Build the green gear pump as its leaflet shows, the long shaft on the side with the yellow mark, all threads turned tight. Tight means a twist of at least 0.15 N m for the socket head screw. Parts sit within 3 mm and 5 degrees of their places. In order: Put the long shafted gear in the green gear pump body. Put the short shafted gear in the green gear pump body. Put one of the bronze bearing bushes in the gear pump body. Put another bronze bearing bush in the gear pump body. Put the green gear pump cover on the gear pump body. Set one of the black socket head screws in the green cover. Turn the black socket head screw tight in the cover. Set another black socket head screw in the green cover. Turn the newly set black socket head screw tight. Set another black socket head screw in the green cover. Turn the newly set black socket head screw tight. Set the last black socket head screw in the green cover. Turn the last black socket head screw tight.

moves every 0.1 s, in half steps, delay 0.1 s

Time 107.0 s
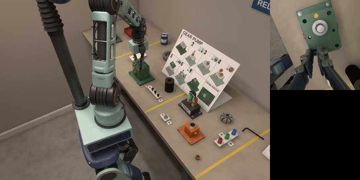C546 R494707503500600500597500526011e466581441

R500498500499524499500
hold
hold
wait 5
R499496499500500500510
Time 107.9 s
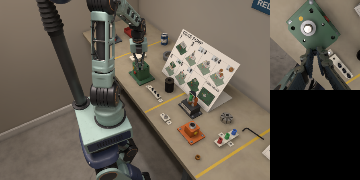C546 R494707503500600500600500507011e466581442

R499496499500500500507
hold
hold
R500502500500474500500
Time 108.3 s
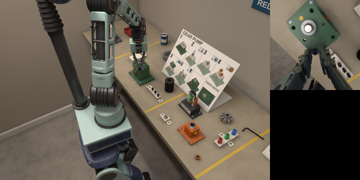C546 R494707503500600500600500506018e466581441

R500502500500428500500
R501500499500396500500
R501500501500386500500
R500500500500386500500
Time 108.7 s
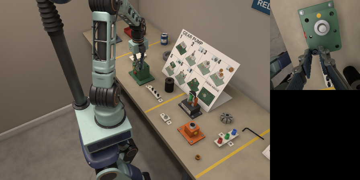C546 R494707503500600500573500569018e469581440

R500500500501388501500
R500500500501386501500
R500500500500386500500
R500500500500384500500
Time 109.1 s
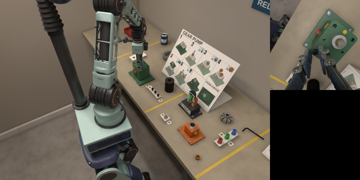C546 R494707503500600500494500600018e472581439

R500500500500388500500
R500500500500388500500
R500500500500386500500
R500500500500384500500
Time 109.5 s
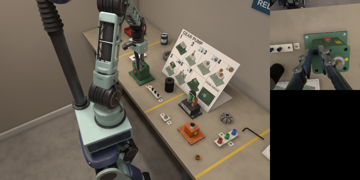C546 R495707503500600500421500561018e476581438

R500502500500384500500
R500502500500384500500
R500500500500384500500
R500500500500384500500
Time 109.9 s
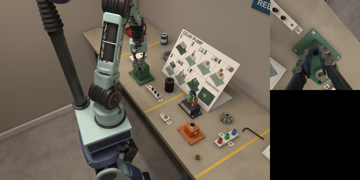C546 R495707503500600500403500477018e480582436

R500500500501386501500
R500500500501386501500
R501500499500386500500
R500500500500412500481
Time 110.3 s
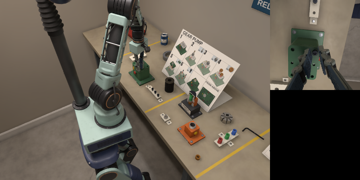C546 R495707502500600500455500411018e485583435

R500500500500460500500
R500500500
R499500499500500500500
hold
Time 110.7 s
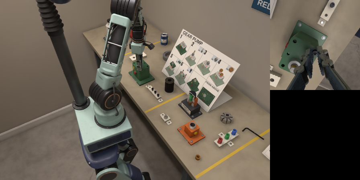C546 R495707503500600500472500404011e486583434

hold
R499500499500528500500
R499500499500574500500
R499500499499606501500
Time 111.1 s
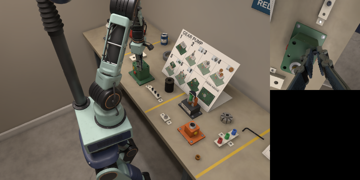C546 R495707503500600501448501414011e485582435

R500500500499618501500
R500500500499620501500
R500500500499620499500
R500500500499618499500
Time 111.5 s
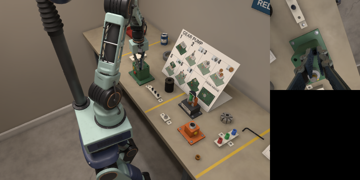C546 R495707503500600500401500487011e480581436

R500500500500618500500
R500500500500618500500
R500500500500618500500
R500500500500616500500
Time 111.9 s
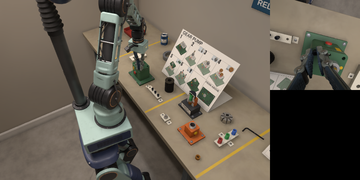C546 R494707503500600500420500561011e476581437

R500500500500618500500
R501500499500618500500
R501500499500618500500
R501500499500620500500
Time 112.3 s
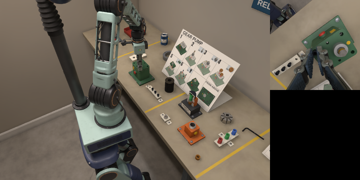C546 R494707503500600500507500600011e472581439

R501500499499620501500
R499502499499592501500
R499502499500544500500
hold
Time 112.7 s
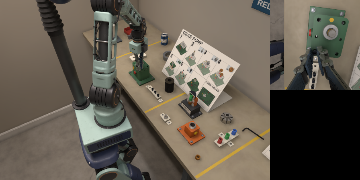C546 R495707503500600500565500576012e469581440

hold
R500500500
R500498500500500500510
R500498500500500500507
hold
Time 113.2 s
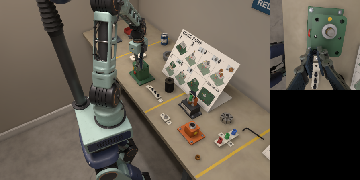C546 R494707503500600501567500575015e469581440

hold
R500500500500492500500
R500502500500460500500
R500504500500426500500
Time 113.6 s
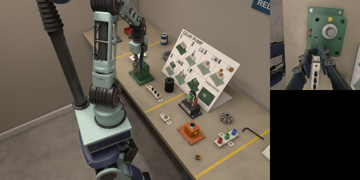C546 R494707503500600501565500576019e469581440

R500502500500410500500
R500500500500414500481
R500500500500448500500
hold
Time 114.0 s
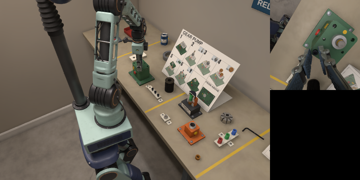C546 R494707503500600500506500600015e472581439

hold
hold
hold
R501502499500506500500
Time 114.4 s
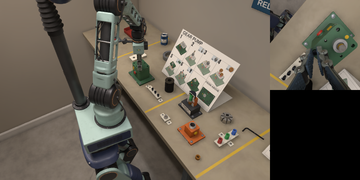C546 R494707503500600500502500600010e472581439

R501502499500538500500
R501502499499576499500
R501502499499594499500
R499502499500588500500
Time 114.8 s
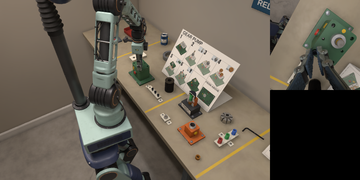C546 R495707503500600500529500596011e471581439

R499502499500556500500
hold
R500502500499504501500
hold
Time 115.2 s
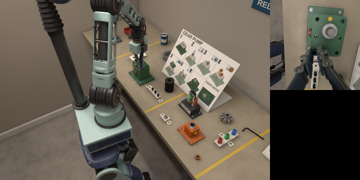C546 R495707503501600500566499575011e469581440

hold
R499500499
R500498500500500500510
R500498500500500500507
